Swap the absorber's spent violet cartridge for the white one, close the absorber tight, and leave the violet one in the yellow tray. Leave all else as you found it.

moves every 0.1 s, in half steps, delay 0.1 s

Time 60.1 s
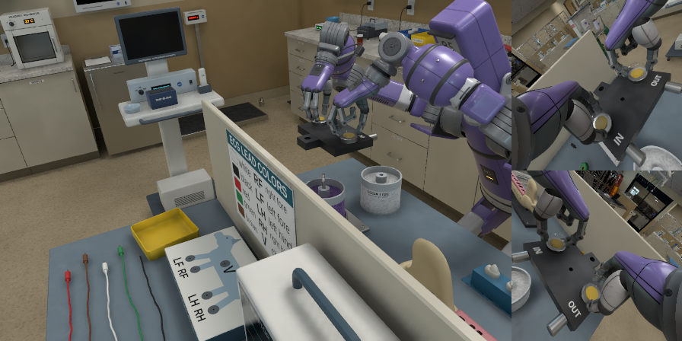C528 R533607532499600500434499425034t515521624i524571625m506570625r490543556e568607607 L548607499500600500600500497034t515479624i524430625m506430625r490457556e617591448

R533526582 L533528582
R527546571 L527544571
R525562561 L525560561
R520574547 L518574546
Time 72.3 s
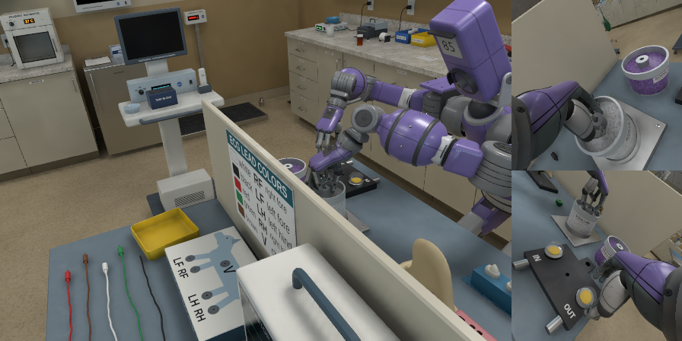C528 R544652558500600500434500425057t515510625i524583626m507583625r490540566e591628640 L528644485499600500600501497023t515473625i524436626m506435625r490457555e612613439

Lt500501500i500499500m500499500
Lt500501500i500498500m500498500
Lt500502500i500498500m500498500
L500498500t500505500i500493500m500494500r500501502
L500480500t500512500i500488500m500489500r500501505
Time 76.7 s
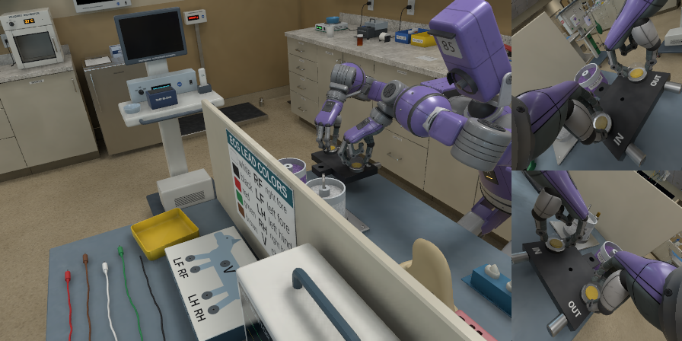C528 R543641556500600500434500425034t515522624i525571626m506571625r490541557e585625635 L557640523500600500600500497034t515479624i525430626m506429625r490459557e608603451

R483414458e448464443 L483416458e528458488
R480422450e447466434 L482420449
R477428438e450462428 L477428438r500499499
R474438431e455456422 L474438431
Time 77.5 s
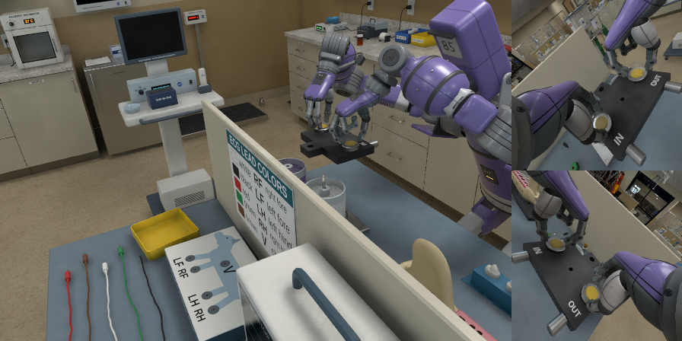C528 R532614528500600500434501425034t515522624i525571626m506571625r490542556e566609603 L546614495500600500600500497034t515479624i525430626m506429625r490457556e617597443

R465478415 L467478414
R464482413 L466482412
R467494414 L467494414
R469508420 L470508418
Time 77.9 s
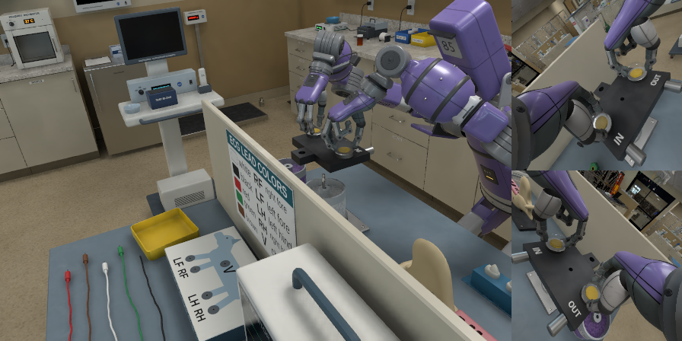C528 R524611509501600501434501425034t515522624i525571626m506571625r490542556e563604584 L538611476500600500600500497034t515479624i525430626m506429625r490457556e618599439

R478524444 L478524444
R487534470 L488532469e507518483
R494524492 L496522491e505510489
R500506500 Le505500497
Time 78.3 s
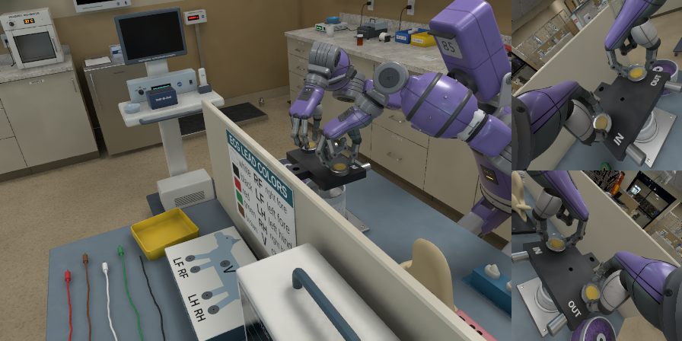C528 R521617501500600501434500425034t515522624i525571626m506571625r490542556e562606578 L535617468500600500600500497034t515479624i525430626m506429625r490457556e619603436

hold
hold
R500502500498500501500 L500502500498500501500
R498508501497500502500 L500508500
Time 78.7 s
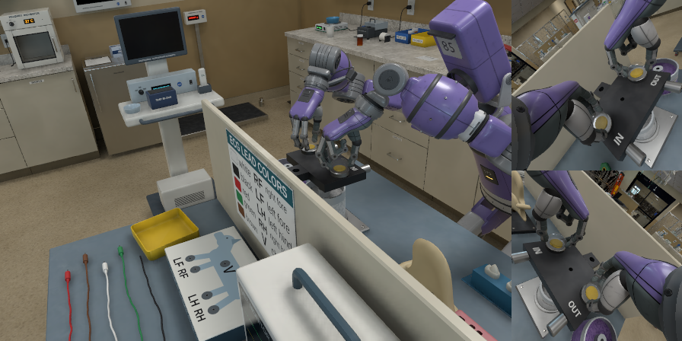C528 R521617501500600500434500425034t515522624i525570626m506571625r490542556e562607578 L535617468499600499600501497034t515479624i525430626m506429625r490457556e619602436

R499512503 L501512502498500501500
R501512502 L501512502
R500512500 L502512499
R500514500 L502514499
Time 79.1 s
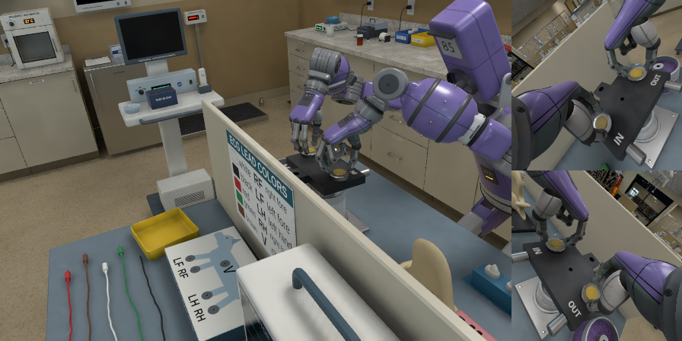C528 R521620501499600499434498425034t515522624i525571626m506571625r490542556e561609580 L535620468499600499600501497034t515479624i525430626m506429625r490457556e620604435

R501522502 L501520502
R501528502 L501528502
R501532502 L500532500
R500530500 L502532499
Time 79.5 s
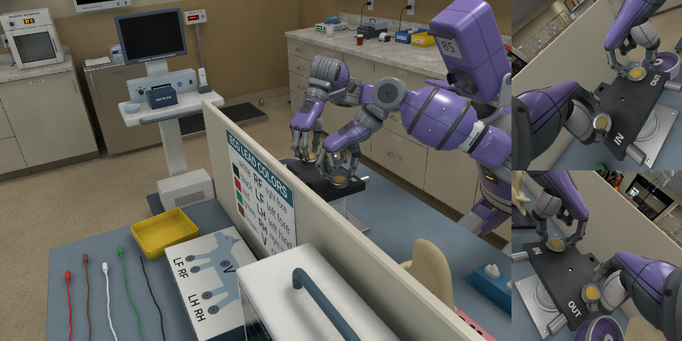C528 R521626501499600499434498425034t515522624i525571626m506571625r490542556e560612582 L535626468499600499600501497034t515479624i525430626m506429625r490457556e620607433

R500526500 L503526501
R501518502 L500516500
L500508500
R500500500
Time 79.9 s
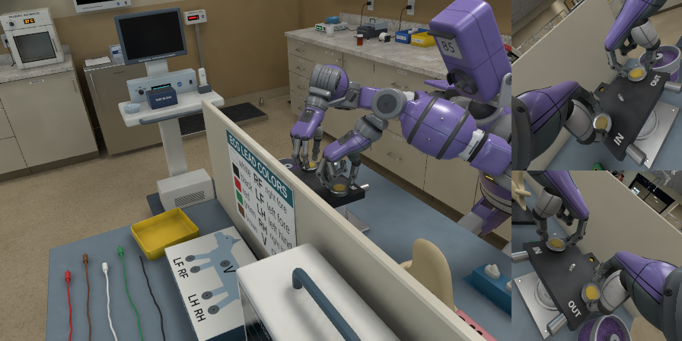C528 R521631501499600499434498425034t515522624i525571626m506571625r490542556e560615583 L535631468499600499600501497034t515479624i525430626m506429625r490457556e620610432

Rt504529491i496481495r500501499
hold
R501500502t503522494i498486496m500489496 L502500499t502478495i498512497m500510497
R501502502t501508499i500495499m500496499r500499501 Lt501492499i499504499m500504499
Rt500499500i501500500m500501500 L500502500t500501500i500499500m500499500
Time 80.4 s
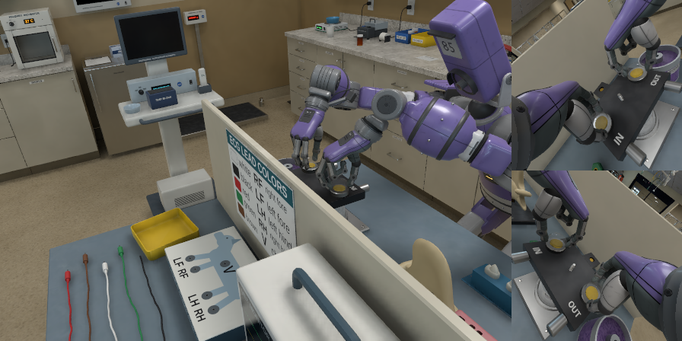C528 R521631501499600499434498425035t515521624i524571626m506571625r490543556e560615583 L535630468499600499600501497035t515479625i525430626m506429626r490457556e620610432

R500502500t500499500i501501500m500501500 Lt500501500i500499500m500499500
Rt500499500i500502500m500502500 Lt500502500i500499500m500498500
Rt500498500i500502500m500502500 Lt500502500i500498500m500498500
R500496500t500495500i500506500m500505500r500500501 L500498500t500505500i500494500m500495500r500501502
R500480500t500495500i499506500m500506500r500499505 L500482500t500505500i499492500m500494500r500501505
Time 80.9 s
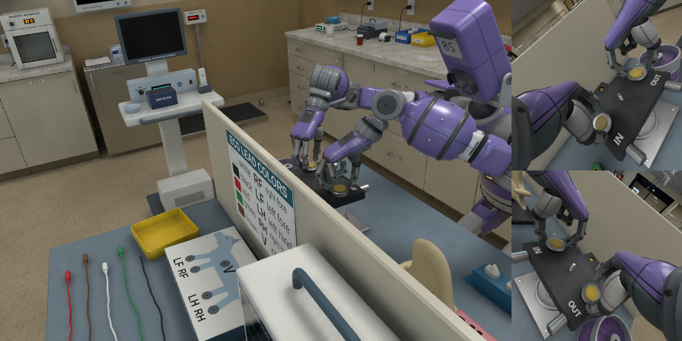C528 R521631501499600499434498425043t515517625i525575626m506575625r490542557e560615583 L535631468499600499600501497043t515483625i525426626m506425626r490458556e620610432

R500460500t500497500i499504499r500499505 L502462499t500503500i499495500r500501505
R496454508500502500500m500502500r500499506 L502448496500496500500r500501506
R490462521500506500500r500499505 L505448489500492500500r500501505e504466512
R476482546500508500500 L511470473500488500500r500501504
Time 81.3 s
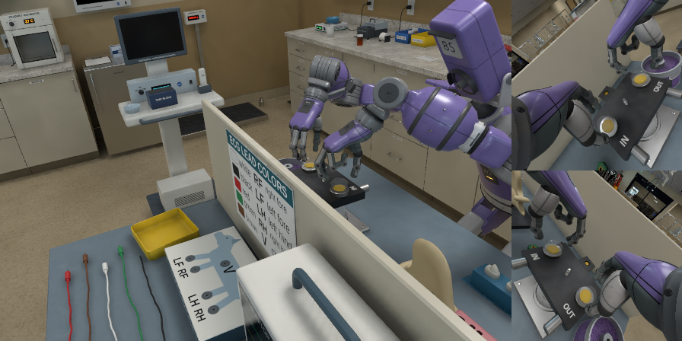C528 R520622503499600499432498426050t515514625i524579625m506579625r490540564e561610582 L536621467499600499600501500051t515486625i524421626m506421626r490459564e620605434

R463508569502510499500 L515502455500486500500
R457532578502512499500 L519536440500484500500r500500501
R455546580500512500500 L522556434502480499500
R460562572500512500500 L522570434502478499500
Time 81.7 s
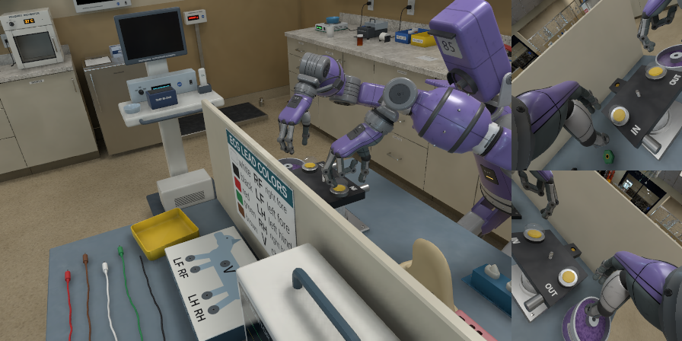C528 R511628519499600499427499432050t515514625i524579625m506579625r490540566e562615593 L540627455499600499599501512051t515486625i524421626m506420626r490460566e626608427

R468570559502512499500e508534553 L521576439500478500500
R481564535502510499500e505524535 L518580446500480500500
R491552516502506499500 L516588453502480499500
R498528504 L512588465502480499500e521536481
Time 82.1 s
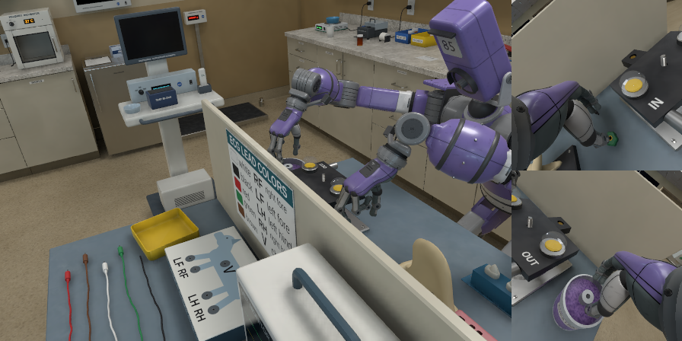C528 R507641527500600500422500437050t515514625i524579625m506579625r490540566e563621601 L544644443499600500596501528051t515486625i524421626m506420626r490460566e634617420

R500508500500502500500 L507586475500480500500e514526485
L505572487500484500500
R500500500 L502550496500488500500
L502524499
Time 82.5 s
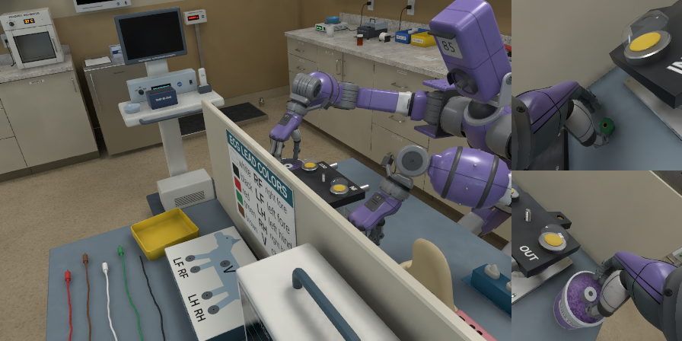C528 R507642527500600500421500438050t515514625i524579625m506579625r490540566e563621601 L545659439499600500592501539051t515486625i524421626m506420626r490460566e636623418

hold
L500500500
hold
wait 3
L497500499
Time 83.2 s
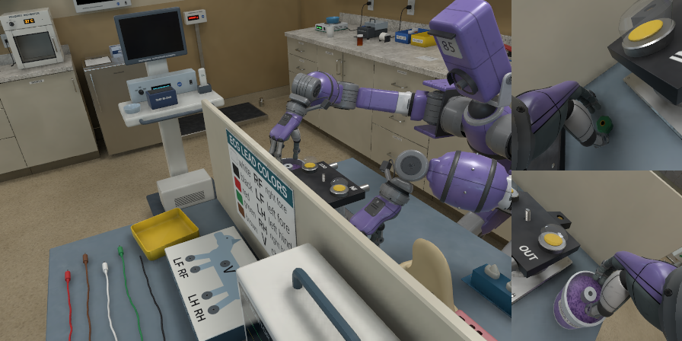C528 R507642527500600500421500438050t515514625i524579625m506579625r490540566e563621601 L545660440500600500592500540051t515486625i524421626m506420626r490460566e636623418

hold
hold
hold
L501514502t500495500i500506500m500506500
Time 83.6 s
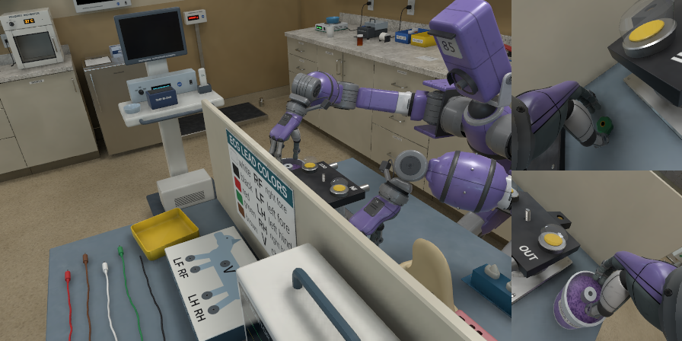C528 R507642527500600500421500438050t515514625i524579625m506579625r490540566e563621601 L544660439500600500592500540051t515486625i524421626m506420626r490460566e636623418

L501526502
L502532499t500495500i500506500m500506500
L502526499t500495500i500507500m500506500
L500516500t500496500i500507500m500506500
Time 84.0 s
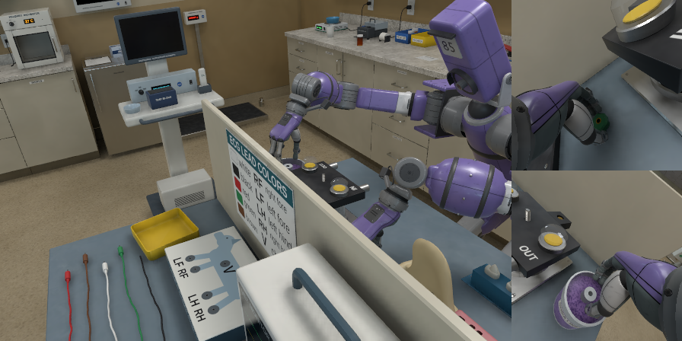C528 R507642527500600500421500438050t515514625i524579625m506579625r490540566e563621601 L545666439500600500592500540037t515480625i524429626m506428626r490460566e636626417

Lt500496500i500507500m500506500
Lt500495500i500507500m500506500
Lt500498499i500502499m500502499
Lt501490498i499505498m500504498r500500499
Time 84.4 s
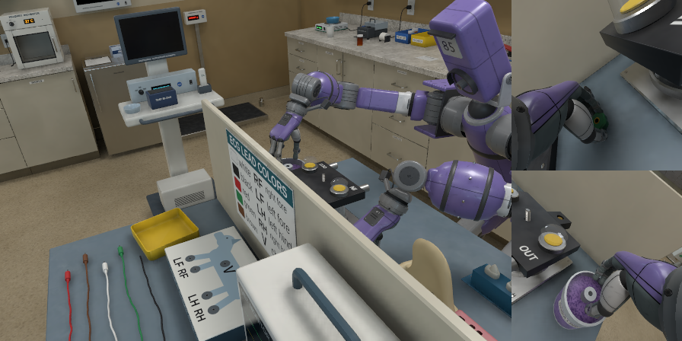C528 R507642527500600500421500438050t515514625i524579625m506579625r490540566e563621601 L545667440500600500592500540031t515479625i524434626m506433626r490460566e636626417

Lt501481495i498508497m500507496r500500497
Lt502476494i498511497m499510496
L500496500r500500497
L500478500500496500500r500500497
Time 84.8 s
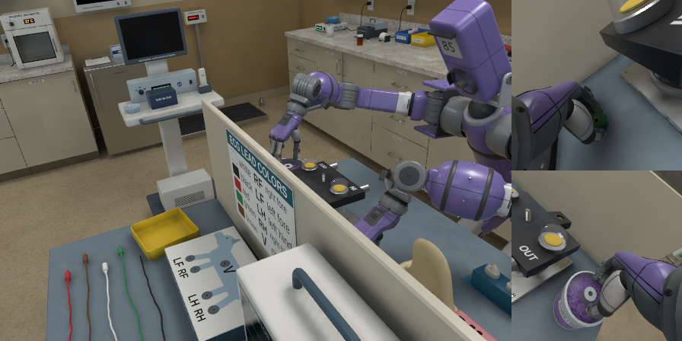C528 R507642527500600500421500438050t515514625i524579625m506579625r490540566e563621601 L545666440500600500592500540028t515477624i524434625m506433625r490460563e636626417

L500456500500492500500
L499432503500484500500i498512496r500500497
L497410507500478500500e479452519
L496400512500474500500r500499497e472440527
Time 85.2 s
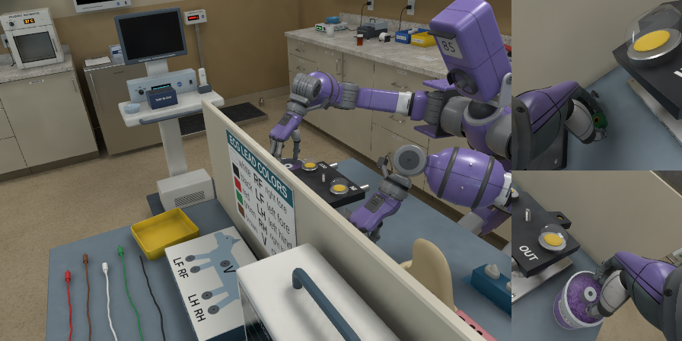C528 R507642527500600500421500438050t515514625i524579625m506579625r490540566e563621601 L544653440499600500587501549028t515477624i524435625m506434625r490459559e633619420

L494398516499472498500
L488400525499472498500
L486404536500474500500i499511497r500499499
L481412550500474500500
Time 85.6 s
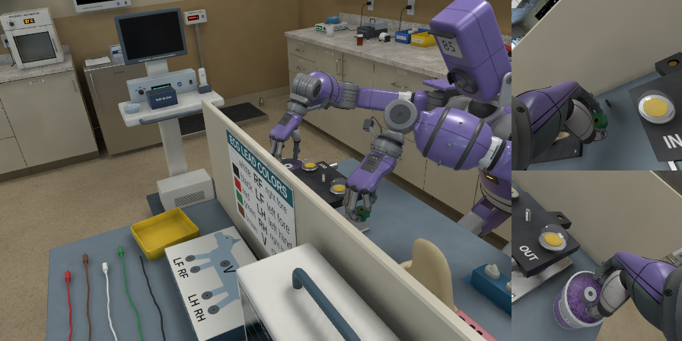C528 R507642527500600500421500438050t515514625i524579625m506579625r490540566e563621601 L542631445500600500575500566028t515477624i524435625m506434625r490458557e625607429

L476420563500472500500e447442578
L470440579500472500500e445448589
L466462587500472500500e444464598
L465478593498472501500e445474606
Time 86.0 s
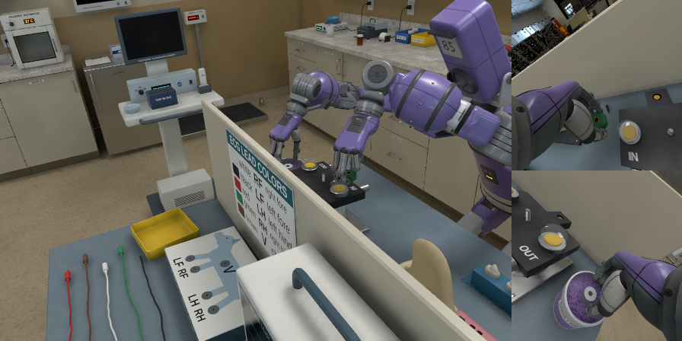C528 R507642527500600500421500438050t515514625i524579625m506579625r490540566e563621601 L536618462500600501559499580028t515477624i524435625m506434625r490458556e613597448

L464494596498474501500e450484610
L466510592500474500500
L469528578500476500500
L479540551500482500500
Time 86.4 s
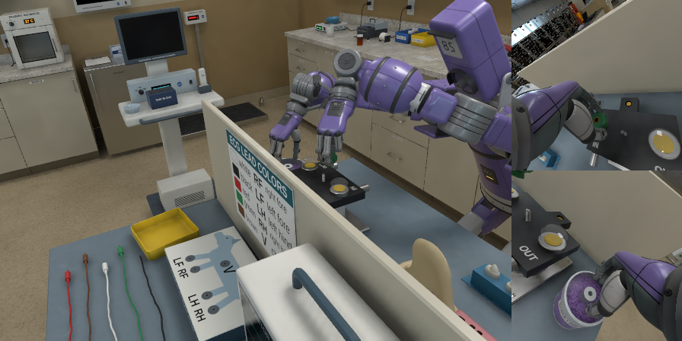C528 R507642528500600500421500438050t515514625i524579625m506579625r490540566e563621601 L529619481500600500543500591028t515477624i524435625m506434625r490458556e603596471

L490538524498488501500
L497524507498492501500
hold
hold
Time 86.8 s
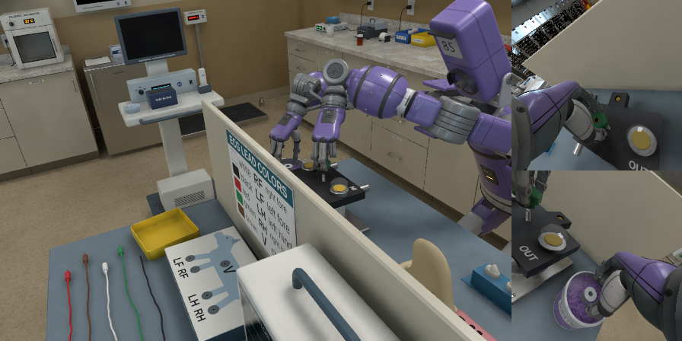C528 R507642527500600500421500438050t515514625i524579625m506579625r490540566e563621601 L528625484500600500536500593028t515477624i524435625m506434625r490458556e601599474

hold
L501502497503502501500
L501504497504502502500e505492487
L501508497e505492489
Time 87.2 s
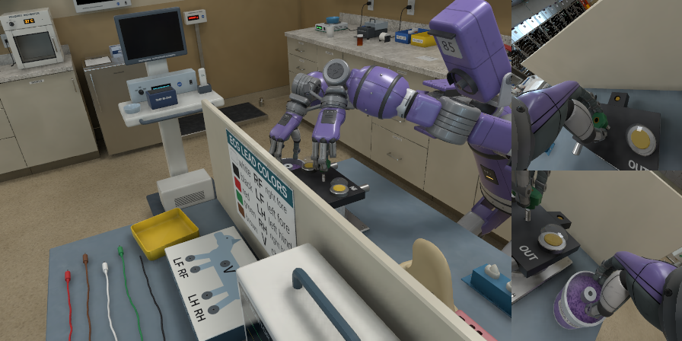C528 R507642527500600500421500438050t515514625i524579625m506579625r490540566e563621601 L528625484499600501537499593028t515477624i524435625m506434625r490458556e602599473

L500510500e503496493
L500516500
L500516500
L499514498
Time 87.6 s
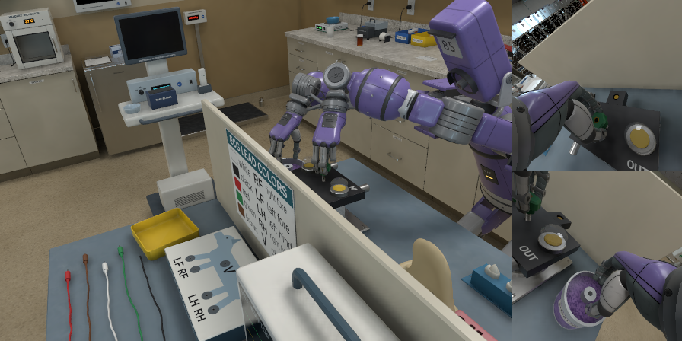C528 R507642528500600500421500438050t515514625i524579625m506579625r490540566e563621602 L528627484499600501537499593028t515477624i524435625m506434625r490458556e602598471

L499518498
L499522498
L499524498501506497500
L497524499501544497500
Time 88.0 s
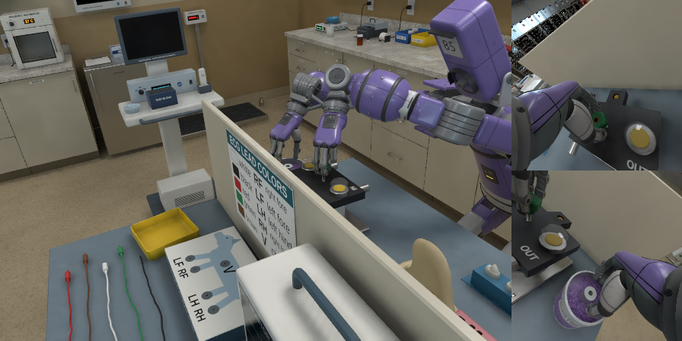C528 R507642528500600500421500438050t515514625i524579625m506579625r490540566e563621602 L528628484498600501539500592028t515477624i524435625m505435624r490458556e602599470

L496524498501586497500e529510405
L499522498502604499500e535524393
L503500501501606502500
L503496501499610503500t502479494i498512496m500511496r499499499
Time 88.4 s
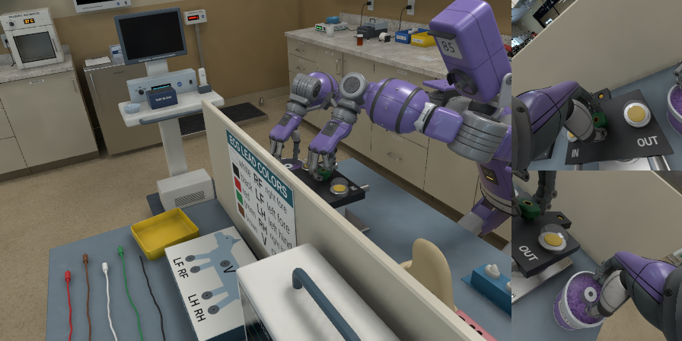C528 R507642527500600500421500438050t515514625i524579625m506579625r490540566e563621601 L528631484500600502589499546028t516476624i525433626m505433625r490458556e608603450

L500498500499608503500
L500498500499608503500
L500496500499600503500
L500496500502564503500
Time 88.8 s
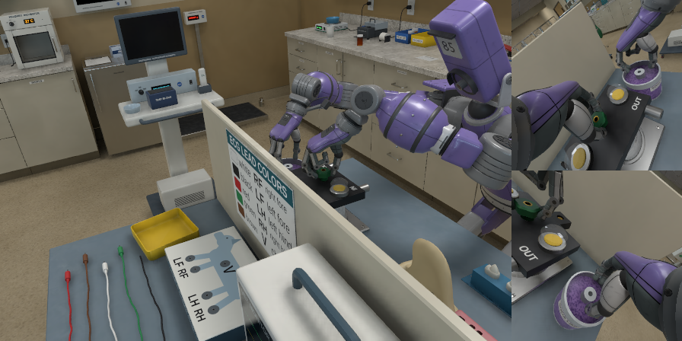C528 R507642527500600500421500438050t515514625i524579625m506579625r490540566e563621602 L528631484500600501595500470027t516475624i525433626m505433625r489457555e610612442

L500496500502524503500
Lt501484496i497512497m501511496e505492497
Lt501482495i497513496m501512495
Lt501480495i497514496m500512495
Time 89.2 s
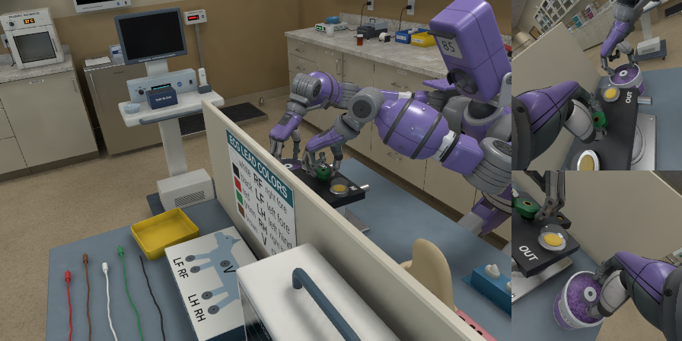C528 R507642527500600500421500438050t515514625i524579625m506579625r490540566e563621602 L528631484499600501592501460028t516476624i524433626m506433626r489457555e611612441

Lt501485496i498510497m500509496
L502498499t500495499i500503499m500503499
L502500499500500500500t500501500i500499500m500499500
Lt500501500i500499500m500499500
L500500500500494500500t500502500i500499500m500499500
L500498500500458500500t500502500i500498500m500498500
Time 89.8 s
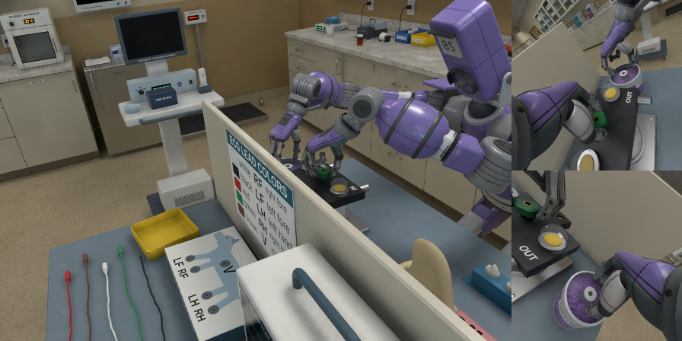C528 R507642527500600500421500438050t515514625i524579625m506579625r490540566e563621602 L528631484499600502592501461032t516478624i525431626m506431626r489457555e611612441

L498498501499426498500t500506500i500493500m500494500r500501502
L487502502499442498500i499491499m500493499r500501505
L477506502497478499500t500503500i499495499
L473506485497492499500r501501505
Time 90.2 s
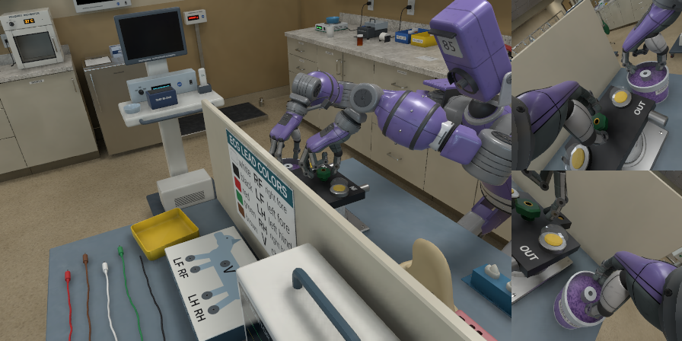C528 R507642528500600500421500438050t515514625i524579625m506579625r490540566e563621602 L526631484500600500600500497048t516486624i524423625m506424625r489458560e610608445

L473504472500494500500t499496500r501501505
L466504475500494500500t498491500r500501504
L459504490500494500500t498487500r500501503
L460504513500494500500t502485500r500501502
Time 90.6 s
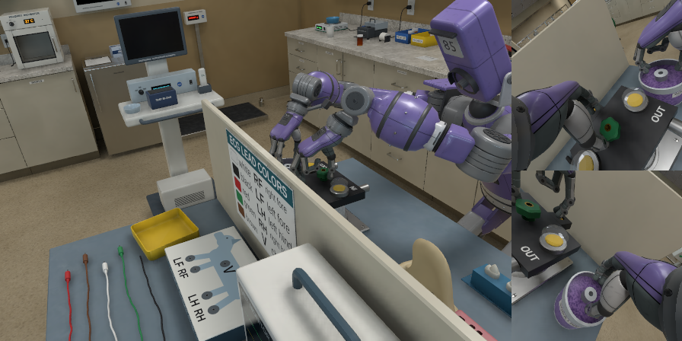C528 R507642527500600500421500438050t515514625i524579625m506579625r490540566e563621601 L519632479501600500600499502052t510490624i524423625m506423625r490459565e607608449

L471502532498492501500t505486499
L493500539498492501500t507491499
L513500540501494502500t508497500
L531502527501494502500t508504501
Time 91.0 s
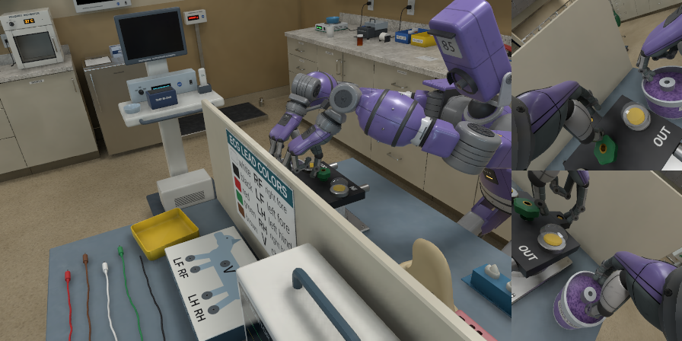C528 R506642528500600500421500438050t515514625i524579625m506579625r490540566e563621602 L517632486500600500600500507032t514471622i524423625m506423625r490460566e604608455

L540502509500492500500t505509502e518494470
L537504487499492498500t502512502e523490467
L530504469500492500500t497513502e522494465
L514502456500494500500t493512501e515500473
